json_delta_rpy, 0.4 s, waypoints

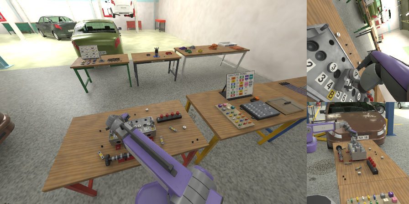R 602 227 200, 1 -45 -89, 100 1 0, 7, tips 17 27 122, 15 66 123, 7 33 70, -8 28 64, -17 31 57. Base. Camera 37 152 905, 72 -18 -66, -25 -97 0

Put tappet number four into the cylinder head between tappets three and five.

{"arm": {"position": {"x": -2.5, "y": 1.0, "z": -14.2}, "rotation": {"roll": 0.2, "pitch": 0.3, "yaw": -0.7}, "grip": 0.00, "thumb": {"thumb_x": 1.3, "thumb_y": 21.9, "thumb_z": -8.0}, "index": {"index_x": 4.0, "index_y": -22.6, "index_z": -6.5}, "middle": {"middle_x": 0.0, "middle_y": 0.2, "middle_z": 0.6}, "ring": {"ring_x": -0.2, "ring_y": 0.1, "ring_z": -1.9}, "little": {"little_x": 0.8, "little_y": 0.0, "little_z": 0.5}}, "base": {"forward": 0.2, "left": -0.1, "turn_left": 0.0}}
